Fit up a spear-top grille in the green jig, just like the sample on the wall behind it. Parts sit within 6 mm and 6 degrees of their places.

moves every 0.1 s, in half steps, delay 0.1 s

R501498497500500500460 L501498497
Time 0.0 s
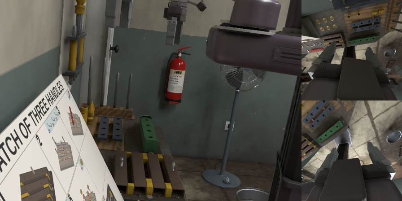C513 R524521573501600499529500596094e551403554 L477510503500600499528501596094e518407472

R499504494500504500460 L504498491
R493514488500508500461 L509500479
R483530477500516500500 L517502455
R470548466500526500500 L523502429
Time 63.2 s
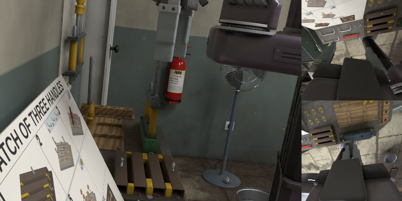C513 R510515522483598499492500600012e556400531 L511516400499600500528501596094e535399427

hold
hold
hold
R499506503
R497512504
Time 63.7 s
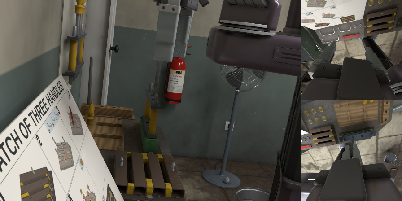C513 R510515522483598499492500600012e556400531 L511516400499600500528501596094e535399427

R499516503
R501520502
R504528503
R501536502
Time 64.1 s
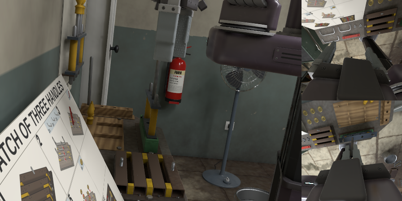C513 R510519522483598499492500600012e552402530 L511516400499600500528501596094e535399427

R501550502
R503560501
R504568500
R504566500
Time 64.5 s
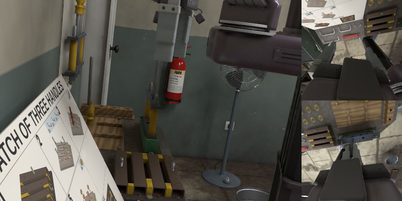C513 R509529522483598499492500600012e544408528 L511516400499600500528501596094e535399427

R505556502
R504544503
R504534503
R503532501
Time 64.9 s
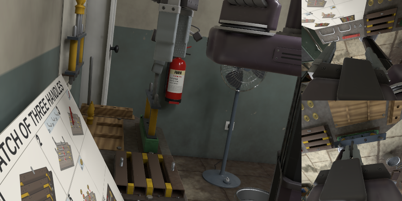C513 R510543522483598499492500600012e543422528 L511516400499600500528501596094e535399427

R503532501
R503532501498500501500
R503528501
R501524502
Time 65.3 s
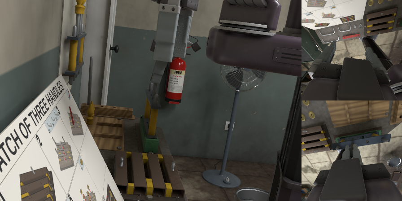C513 R510550522482598499492500600012e543428528 L511516400499600500528501596094e535399427

R503514501
R503506501
hold
hold
